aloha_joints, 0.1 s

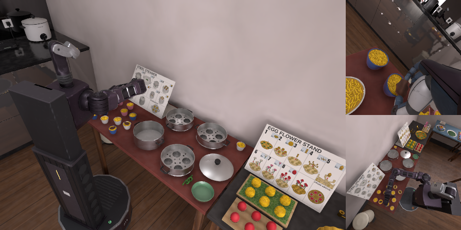R joints 83 13 -115 94 76 -27 7, 426 120 68, 0 0 -100, 15 99 0, 23, tips 13 14 90, 13 63 91, 5 37 58, -9 34 52, -18 33 47. Torso joints 647. Base. Camera -615 -812 1044, 74 28 -61, 38 -92 4
[1.443, 0.228, -2.016, 1.634, 1.323, -0.466, 0.114, 0.29, 0.013, 0.014, 0.090, 0.013, 0.063, 0.091, 0.005, 0.037, 0.058, -0.009, 0.034, 0.052, -0.018, 0.033, 0.047, 0.647, 0.000, 0.000, 0.000]

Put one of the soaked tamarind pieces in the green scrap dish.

[1.419, 0.421, -1.949, 1.852, 1.035, -0.579, 0.416, 0.25, 0.013, 0.015, 0.090, 0.013, 0.061, 0.091, 0.005, 0.037, 0.058, -0.009, 0.035, 0.051, -0.018, 0.034, 0.046, 0.647, 0.000, 0.000, 0.001]
